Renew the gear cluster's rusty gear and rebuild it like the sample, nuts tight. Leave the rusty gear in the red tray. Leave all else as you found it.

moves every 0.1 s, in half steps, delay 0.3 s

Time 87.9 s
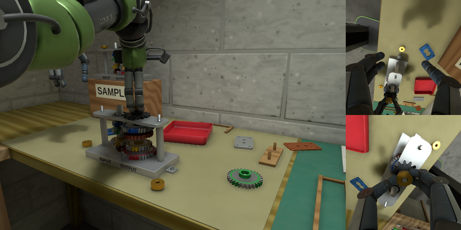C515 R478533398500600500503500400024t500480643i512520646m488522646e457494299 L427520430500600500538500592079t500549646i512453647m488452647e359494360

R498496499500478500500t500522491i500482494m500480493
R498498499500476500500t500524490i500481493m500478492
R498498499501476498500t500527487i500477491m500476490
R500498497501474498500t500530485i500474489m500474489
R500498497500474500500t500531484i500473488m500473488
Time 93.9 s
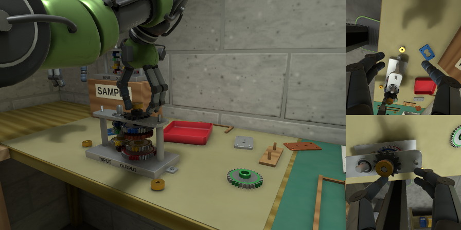C515 R483531387500600500584500446050t500464646i512531647m488530647e457495304 L426520430500600500538500592079t500549646i512453647m488452647e359494360

R508498576t500488503
R494500564t500482505
R484502524t500478505
R477500480t500482503
R481496443t500497500
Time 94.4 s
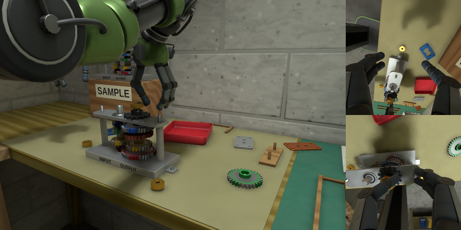C515 R488530397500600500584500446032t500481642i512531647m488530647e462494312 L427520430500600500538500592079t500549646i512453647m488452647e360494360

R484498424t500504499
R491500423t500511498
R501500432t500519498
R515500474t500523498
R522500517t500518498
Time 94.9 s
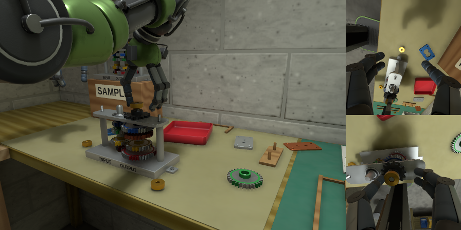C515 R483531393500600500584500446063t500451646i512531647m488530647e460494309 L426520431500600500538500592079t500549646i512453647m488452647e359494360

R519500554t500504500
R513498570t500496501
R506498575t500488503
R497500567t500481504
R490504545t500478504
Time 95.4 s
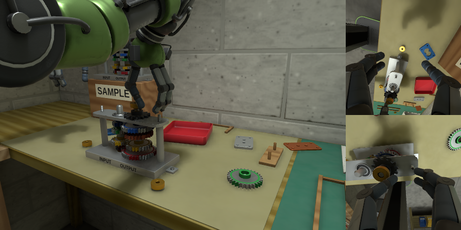C515 R486531390500600500584500446032t500482642i512531647m488530647e459494307 L427520430500600500538500592079t500549646i512453647m488452647e360494360

R488502519t500482502
Rt500498500
Rt500504500
Rt500506500
hold
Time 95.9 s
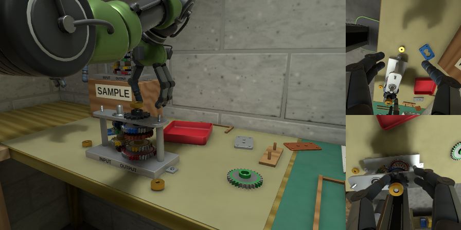C515 R486531402500600499584500446052t500462646i512531647m488530647e464494316 L426520431500600500538500592079t500549646i512453647m488452647e359494360

hold
hold
R500498500
hold
hold
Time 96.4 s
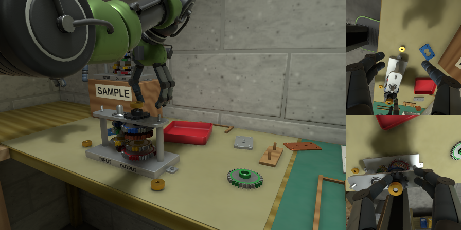C515 R487531401500600500584500446046t500467646i512531647m488530647e464494316 L427520430500600500538500592079t500549646i512453647m488452647e359494360

hold
hold
R493500481
R488500460
R483498437
R483498426
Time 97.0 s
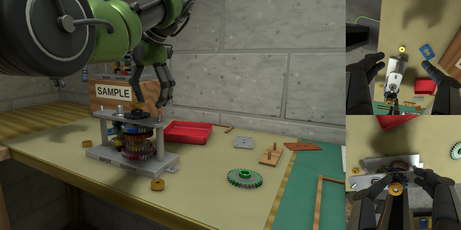C515 R487531401500600500584500446046t500467646i512531647m488530647e464494317 L427520430500600500538500592079t500549646i512453647m488452647e359494360

R485502417t500507499
R495500424t500517498
R512500462t500524498
R523500510t500523497
R522502554t500509499
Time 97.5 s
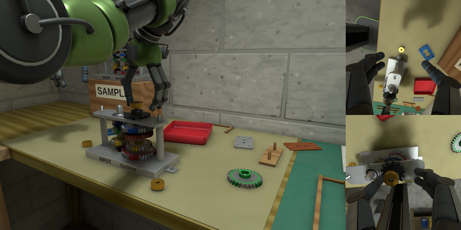C515 R483530392500600500584500446064t500450646i512531647m488530647e459495307 L426520431500600500538500592079t500549646i512453647m488452647e359494360

R516500576t500498501
R506498578t500489503
R494500564t500482504
R483502522t500480504
R479500479
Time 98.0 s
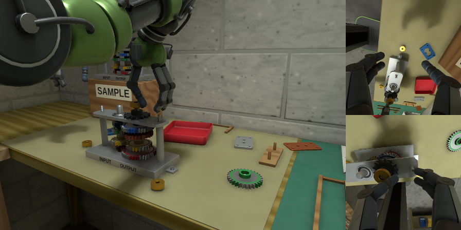C515 R487530392500600500584500446030t500483642i512531647m488530647e461494310 L427520429500600500538500592079t500549646i512453647m488452647e360494360

R482496442t500498500
R487498424t500503499
R492500421t500510499
R500500431t500519499
R514500469t500524498
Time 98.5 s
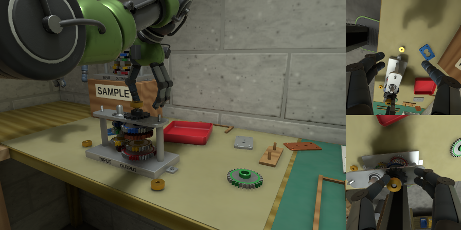C515 R485530397500600500584500446055t500459646i512531647m488530647e462494312 L426520431500600500538500592079t500549646i512453647m488452647e359494360

R521500516t500521497
R520500553t500507499
R516498573t500498501
R508498576t500489503
R494500564t500483504
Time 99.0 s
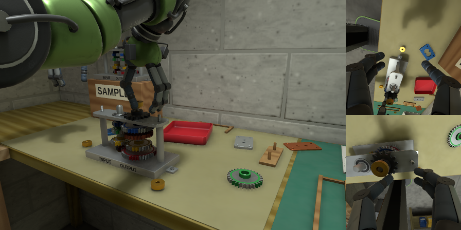C515 R485530387500600500584500446041t500472644i512531647m488530647e458495305 L427520430500600500538500592079t500549646i512453647m488452647e359494360

R484502524t500480504
R477500480t500485502
R481498443t500497500
R484498424t500503500
R492500421t500509499
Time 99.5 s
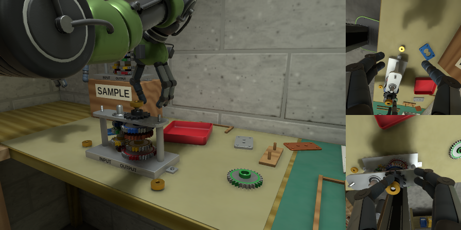C515 R487530400500600499584500446045t500469646i512531647m488530647e463494316 L427520431500600500538500592079t500549646i512453647m488452647e359494360

R501502432t500519499
R515500474t500522498
R521500519t500517498
R519500554t500503500
R514500571t500497501
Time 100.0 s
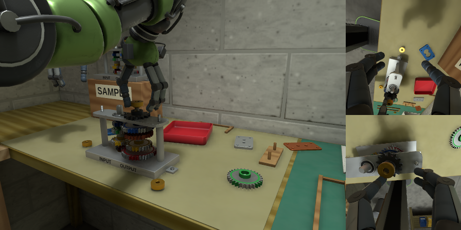C515 R483530388500600500585500447054t500460646i512531647m488530647e458495305 L426520430500600500538500592079t500549646i512453647m488452647e359494360

R503500575t500488502
R489502567t500482504
R471504539t500479504
R464500511t500489502i500499500m500499500
R463498491t500501500
